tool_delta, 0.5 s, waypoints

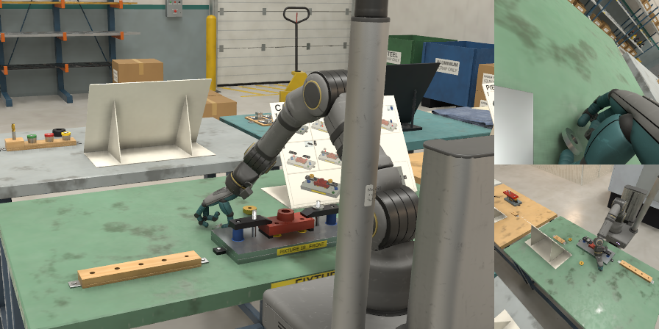R -67 577 1426, 0 100 0, -96 0 28, 21, tips 14 15 91, 14 61 91, 5 36 62. Base. Camera 578, 1 28 96, 100 -2 0

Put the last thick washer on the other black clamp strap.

R500492501500500500501t500500500i500500500m500500500 B500500500
